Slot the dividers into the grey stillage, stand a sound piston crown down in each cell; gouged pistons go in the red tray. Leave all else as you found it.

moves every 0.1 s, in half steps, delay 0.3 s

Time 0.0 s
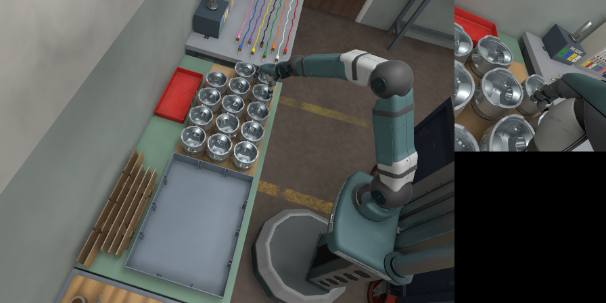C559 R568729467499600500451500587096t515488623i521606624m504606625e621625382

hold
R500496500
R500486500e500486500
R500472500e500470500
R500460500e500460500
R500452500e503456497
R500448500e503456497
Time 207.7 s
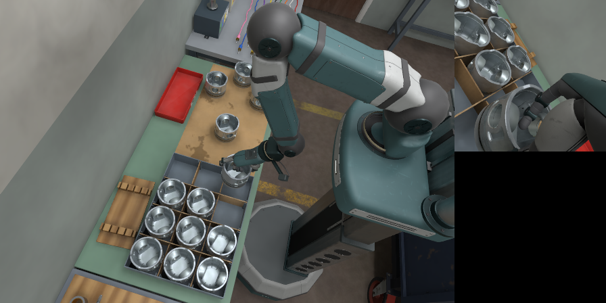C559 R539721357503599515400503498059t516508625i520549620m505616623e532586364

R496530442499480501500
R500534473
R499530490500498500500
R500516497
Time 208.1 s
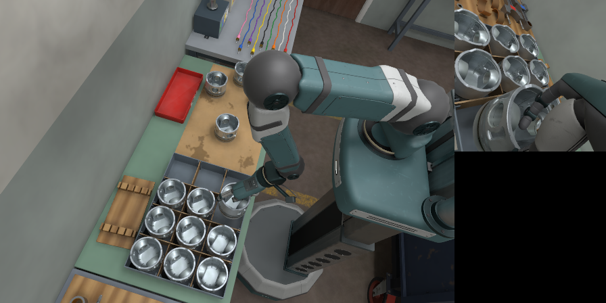C559 R538725335498599515405503469059t516508624i520549620m505616623e530589337

hold
hold
hold
R499496499
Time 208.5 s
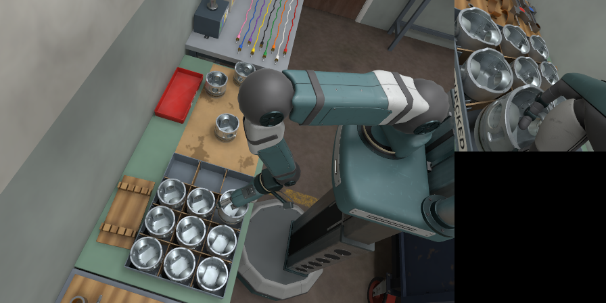C559 R538731333499599515406504467059t516508624i520549620m505616623e529596333

R496498498
R496500498
R496500498
R497504500
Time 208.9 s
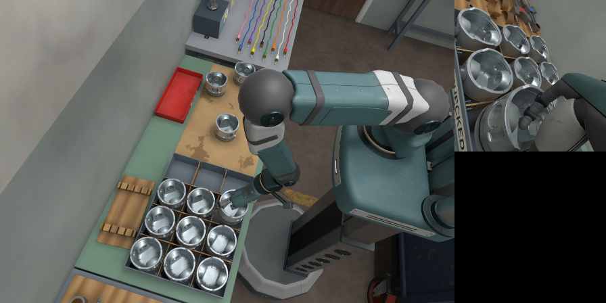C559 R538731332499599515406504467059t516508624i520549620m505616623e529596333

R500510500
R503522500499502501500
R500532500
R499544501497504500500t499524497m499475503
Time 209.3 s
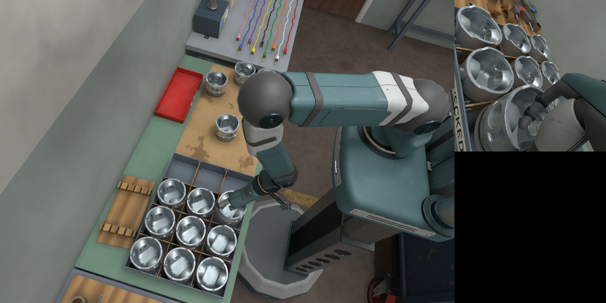C559 R537733332499599515406504467059t516508624i520549620m505616623e529598333

R500552503
R501544501499504501500
R501528501
R500512500
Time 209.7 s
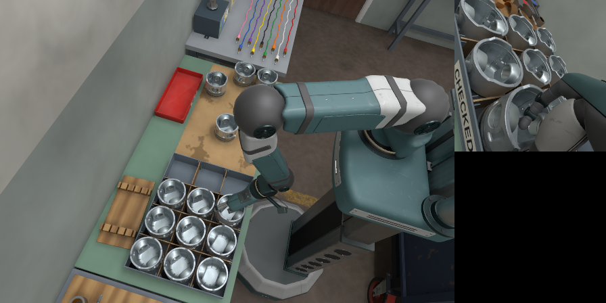C559 R537742332500599513405504469059t516508624i520549620m504616623e528606333

R500500500500500500500
hold
hold
Rt499497500i500505503m500502500
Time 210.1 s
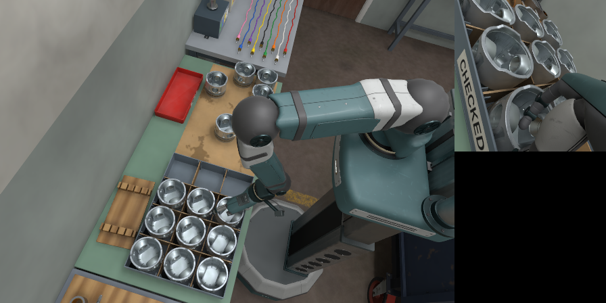C559 R537749332499599513405503470059t516508624i520549620m503616623e528614333

Rt500485499i500513505m500512496
Rt500484499i501513505m500514494
R501502501t500484498i501510503m500513494
Rt499497500m501502500
Rt499505501m501497503
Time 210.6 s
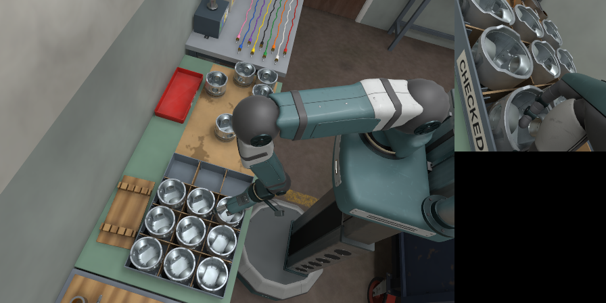C559 R537748332499599513405503470068t516503625i521554623m503619623e528614333

Rt500508501m501495503
hold
Rt500503500
hold
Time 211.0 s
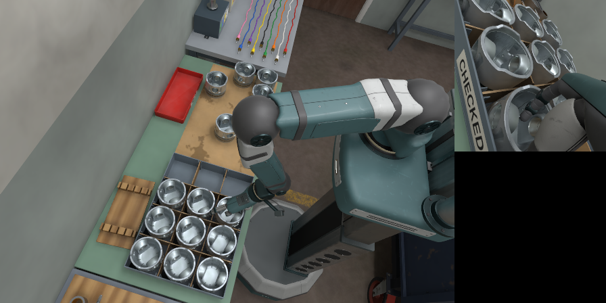C559 R537749333499599513405503470089t515492624i521564626m504628619e528614333

hold
R500482500
R501460501
R502438509500504500500
R506424524500508500500
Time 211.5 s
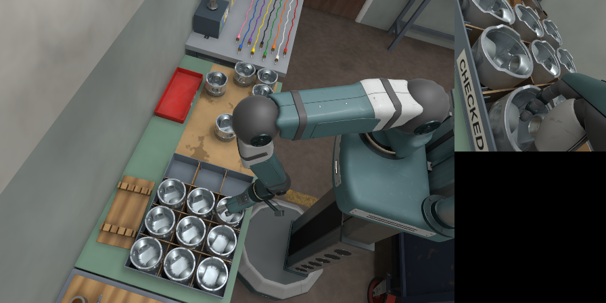C559 R537748333500599513405503470081t515498624i521564626m504625621e528614333

R516442556500520500500
R524470592501532501500
R530490619503542500500
R534498632503550500500
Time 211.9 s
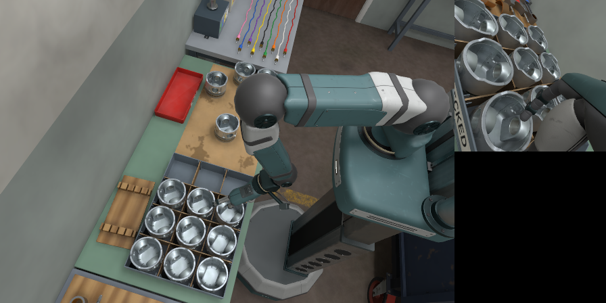C559 R538734336500599513403503475081t515498624i521564626m504625621e528602336

R536500638503552500500
R539500640504552499500
R537500642504552499500
R537502642504550499500
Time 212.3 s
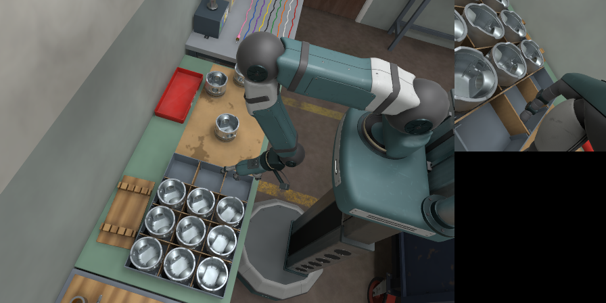C559 R544732362504599513400503508081t515498624i521564626m504625621e529601363

R539502640503546497500
R540500642503542497500
R540500642503538497500
R540500642503534497500
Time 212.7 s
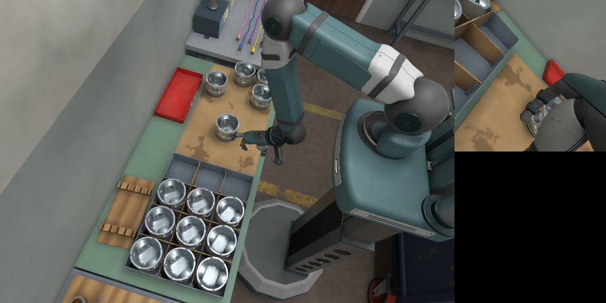C559 R552732391510599512411503545081t515498624i521564626m504625621e544599395

R539500640503530497500
R539498640504528499500
R540498639503524497500
R540500639503520497500
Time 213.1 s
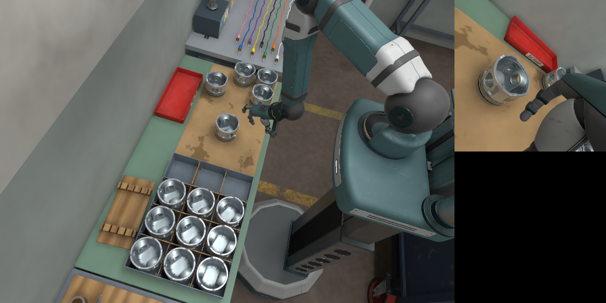C559 R561732425515598510428504570081t515498624i521564626m504625621e568592416

R539498638503518497500
R541498636503516497500
R538500636503514497500
R538502633501512499500
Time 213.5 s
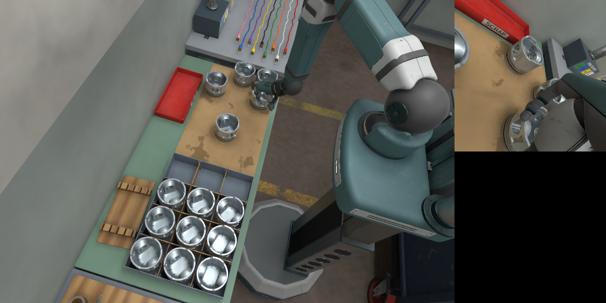C559 R568732451518598509439504579081t515498624i521564626m504625621e579591422

R535508625501510499500
R531514608501508499500
R519520572501506499500
R511524536
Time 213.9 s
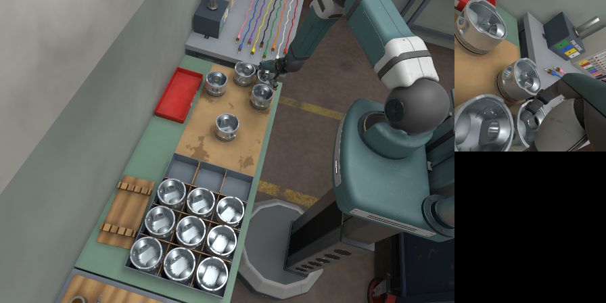C559 R576733481520598507448504585081t515498624i521564626m504625621e590595426

R504516513
R500504503503500500500
hold
hold
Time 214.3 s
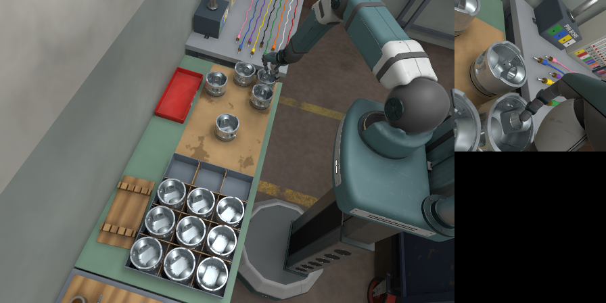C559 R580737495521598507451505587081t515498624i521564626m504625621e595605429

R499524501
R499546501
R499552501
R500548500
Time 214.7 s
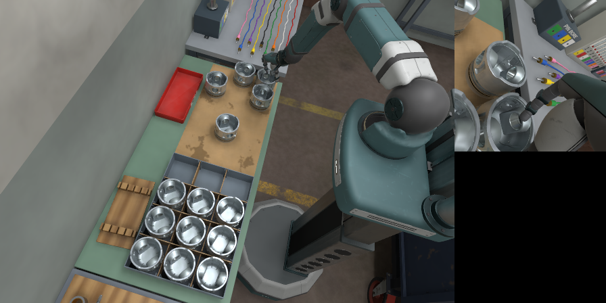C559 R580738495521597508451504587081t515498624i521564626m504625621e595606429

R499530499
hold
R500500500
hold
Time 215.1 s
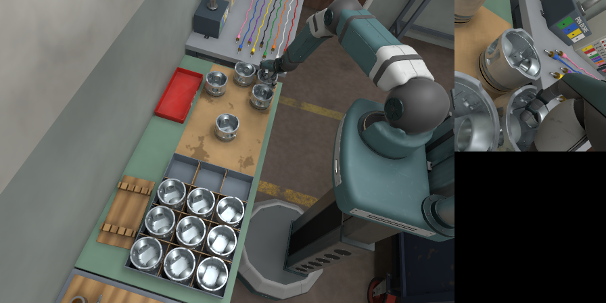C559 R580749495521597507451504587081t515498624i521564626m504625621e595616428

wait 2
Rt500512500i500505500m500470505
hold
Rt500512500m500489502
Rt500507501i499494499
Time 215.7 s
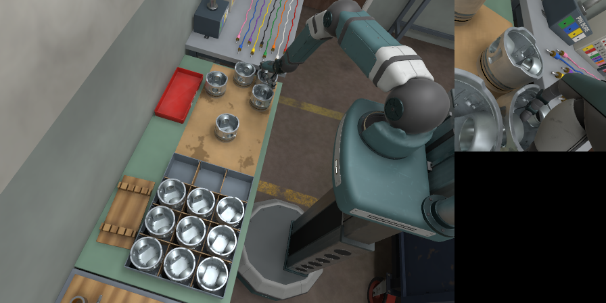C559 R580749495521597507451504587080t515499624i522564626m504624621e595618428

Rt500518500i499486497m501492502
Rt501527498i499481494m501486502
Rt501530497i499485494m501484502
Rm501481503
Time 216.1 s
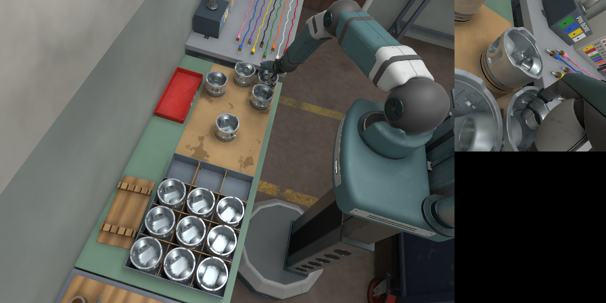C559 R580749495521597507451504587071t515503624i521565625m504613624e595618428

Ri500497499m501480503
hold
R497496503m501479503
R497484503
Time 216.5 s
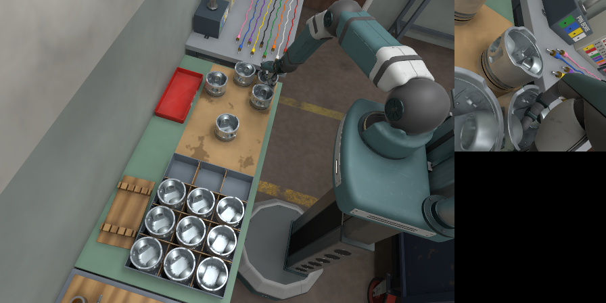C559 R580749495521597507451504587059t516507625i520547619m504615623e595618428

R497466503
R498426504
R500390500
R497380497t498525496
R492394491500498500500
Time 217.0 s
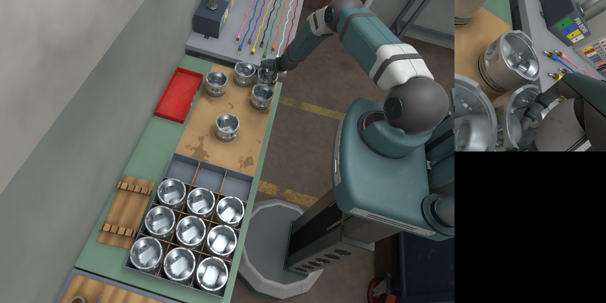C559 R580745495521598507451505587058t517508625i520547619m504616623e595615428

R480426475500494500500
R465458453500492500500
R447482424500486500500t497524497m502476504
R431492403500482500500
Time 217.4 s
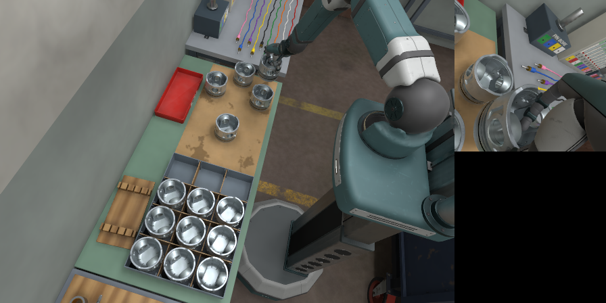C559 R579722494521597508450504587058t517508625i520547619m504616623e594593427

R420496389500478500500
R416496384500476500500
R416496382500474500500
R413496381501472501500
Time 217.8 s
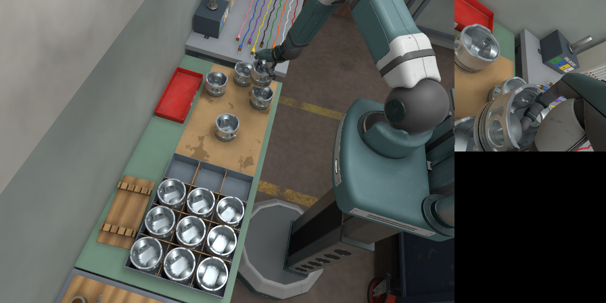C559 R566720476520597510441504580058t517509625i520547619m505616623e587584423

R413498381501470501500
R413498381500470500500
R412498380499468501500
R413496379499466501500
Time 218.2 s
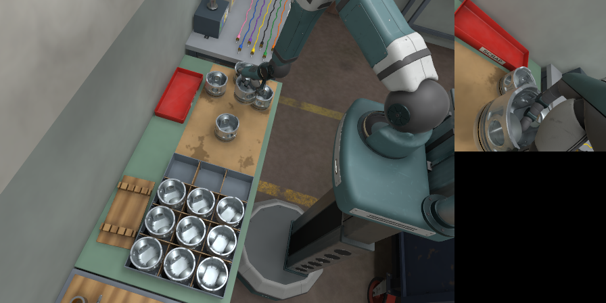C559 R548720451518597514425504566058t516508625i520547619m505616623e573580415

R413496379500466500500
R413498379500464503500
R413498379500464503500
R415498380499464501500
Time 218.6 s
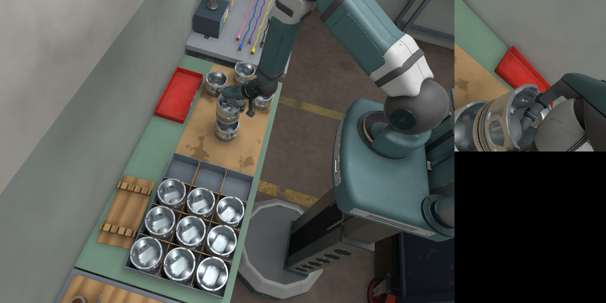C559 R530720426514597518411505545058t516508625i520547619m505616623e557579403

R413496379499464501500
R415498377499466501500
R418502383499468501500
R424508393500472503500
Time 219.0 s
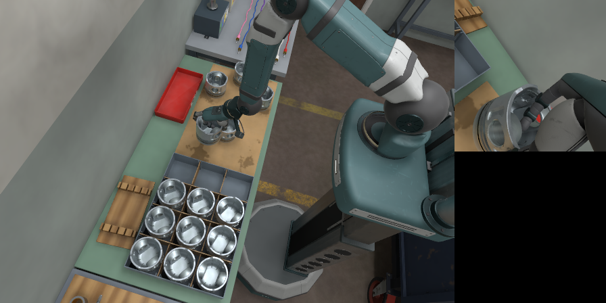C559 R512721400509597521402505520058t516508625i520547619m505616623e544580387

R446518420500480503500
R468528450499488501500
R485532478
R495528491
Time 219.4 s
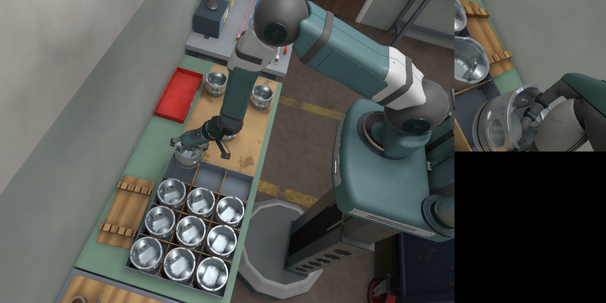C559 R496723377504597522400504497058t516508625i520547619m505616623e535582369

R500514497
hold
hold
R500494500
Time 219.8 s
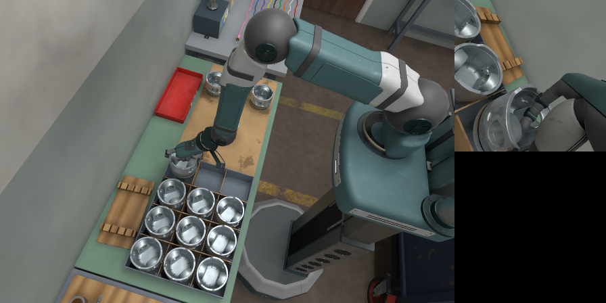C559 R493731373503598522400505494058t516508625i520547619m505616623e532589364

hold
R499496499501498501500
R496496498
R494498497
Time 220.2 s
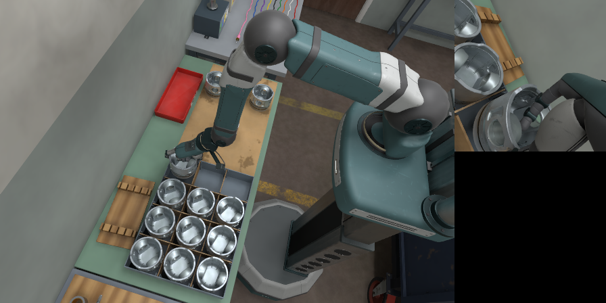C559 R493731373503598522400504494058t516508625i520547619m505616623e531590364

R494500497
R497504500
R500508500
R501520499
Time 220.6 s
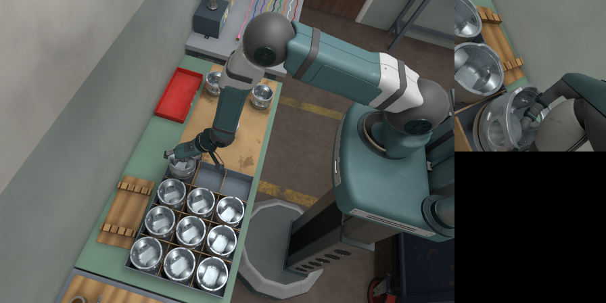C559 R492732373503597522400504493058t516508625i520547619m505616623e531591364

R500532500
R500544500
R501550499
R501542499
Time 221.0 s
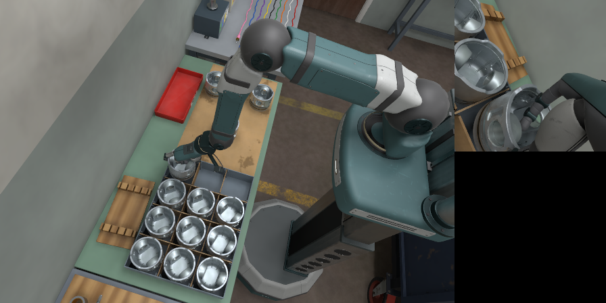C559 R491736373503597522400504493058t516508625i520547619m505616623e531595364

R500528500
R500512500
hold
hold
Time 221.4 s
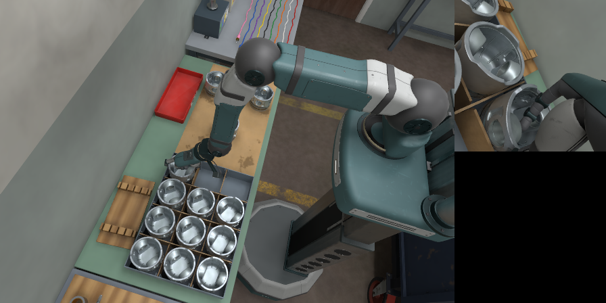C559 R491747373503597522400504493058t516508625i520547619m505616623e530606364

Rt500487499i501513505m500510496
Rt500484499m500514494
Rt501482498i501513504
R503504500t500490499i500508502m500507498
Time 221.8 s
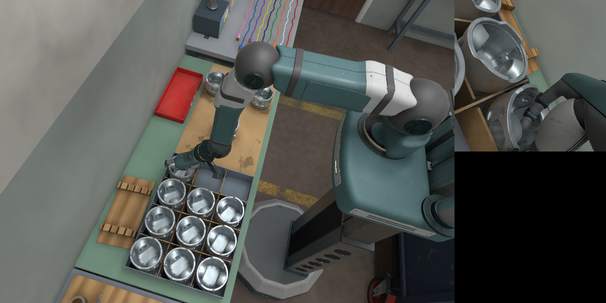C559 R491749373502597522400504493059t516508625i520548620m505616623e530608364

Rt499501500m499499502
R501502499t499507501m499496503
Rt499507501
Rt499504500
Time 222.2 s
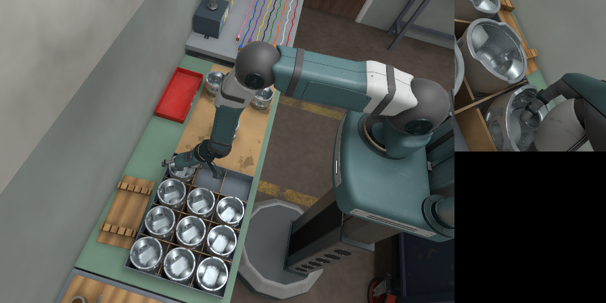C559 R491749373502597522400504493091t516490623i521564625m505630618e530608364

Rm500499501
Rt500501500
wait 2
R500484500
R500462503
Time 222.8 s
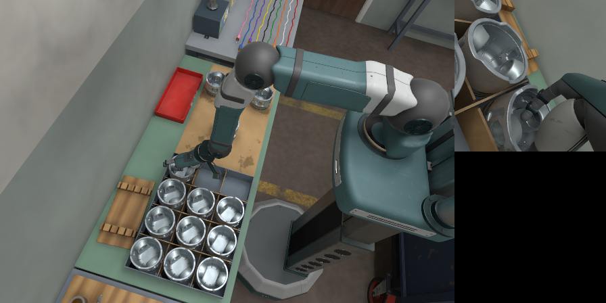C559 R491749373502597522400504493082t515498624i521565625m504626621e529608364

R502438509500502500500
R508424520500504500500
R513442550501508499500
R522468583504514499500
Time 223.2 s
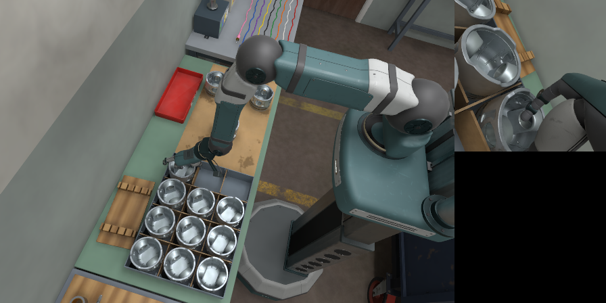C559 R491743373502597522400504493082t515499624i521565625m504625621e530604364

R530488610504520499500
R534498626506522500500
R537500632507522499500
R538500633507522499500
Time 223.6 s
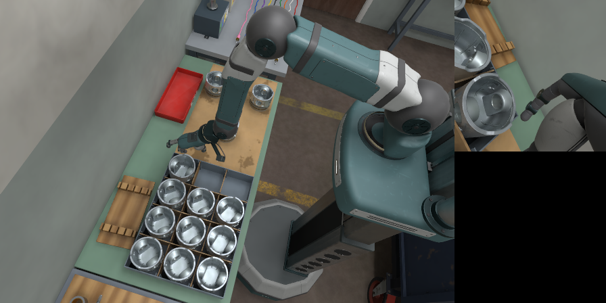C559 R495732386504597524400504502082t515499624i521565625m504625621e533592371

R538500633507520499500
R538500633506520497500
R538500633506520497500
R539500632506518497500
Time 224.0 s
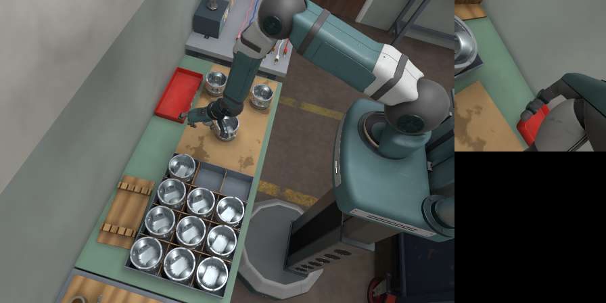C559 R503732414509596527402504518082t515499624i521565625m504625621e540593388

R539500632506516497500
R538500633507514496500
R538500633507514496500
R538502628506514497500
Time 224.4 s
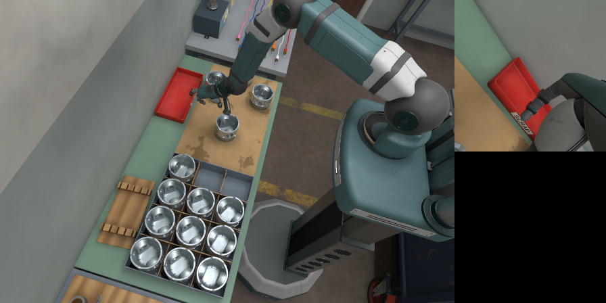C559 R511732443515595529406505533082t515499624i521565625m504625621e550596402

R534508618506512497500
R529516600504510499500
R520522566504506499500
R510524534
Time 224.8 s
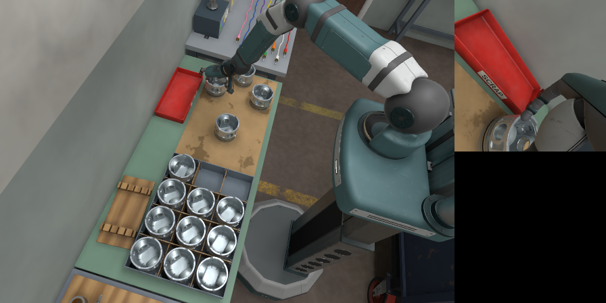C559 R519733472520593531410506543082t515499624i521565625m504625621e560602412

R504516513
hold
hold
hold
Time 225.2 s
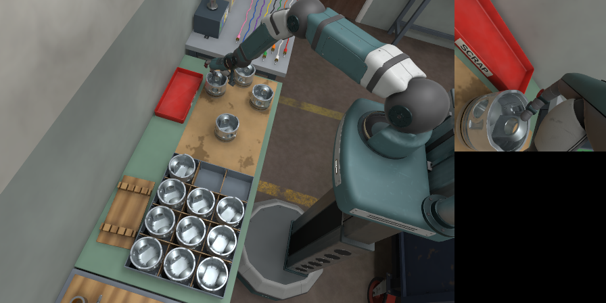C559 R522737484523592532411506546082t515499624i521565625m504625621e565613416

R497522500
R496544498
R496552498
R497548500
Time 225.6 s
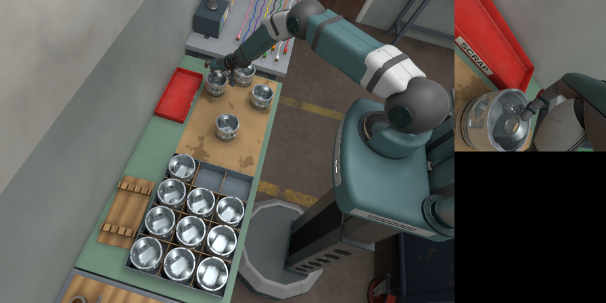C559 R522738485522592532411505546082t515499624i521565625m504625621e565614416

R499530499
hold
hold
hold
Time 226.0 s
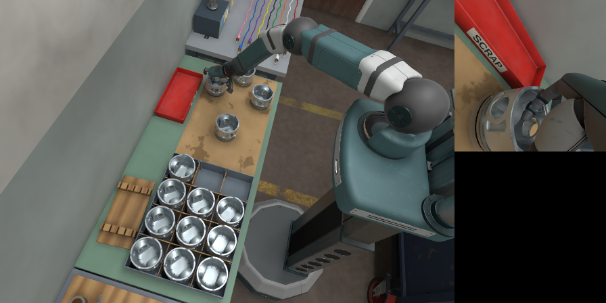C559 R522749484522592532411506546082t515499624i521565625m504625621e566625415

Rt500507500i500505500m500475504
Rt500513500m500469504
Rt500512500m500480502
Rt500506501i500496500m500495501
Rt501518501i500489498m500492502
